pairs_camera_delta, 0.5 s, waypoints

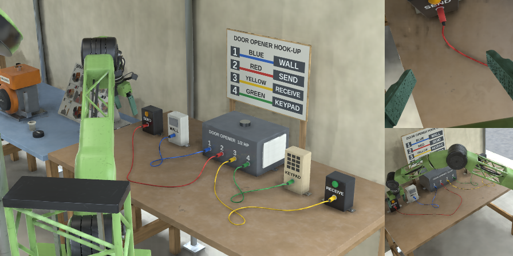R -288 -84 2682, 22 81 54, 70 26 -67, 104. Base. Camera 1880, -2 -93 -38

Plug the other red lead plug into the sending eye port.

done
